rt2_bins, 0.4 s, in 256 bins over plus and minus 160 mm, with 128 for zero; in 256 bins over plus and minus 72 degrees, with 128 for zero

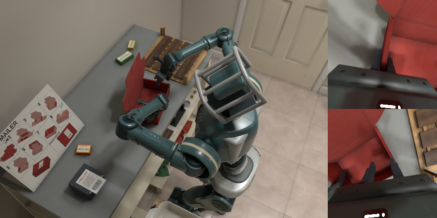R 499 -195 113, 34 1 -94, 0 -100 -1, 40. L 473 17 29, 49 20 -85, 29 -96 -6, 11. Base. Camera -162 762 1365, 34 -51 -79, -84 -55 0

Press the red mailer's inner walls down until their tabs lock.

0 128 128 128 128 128 128 161 129 128 133 128 128 128 204 128 128 128
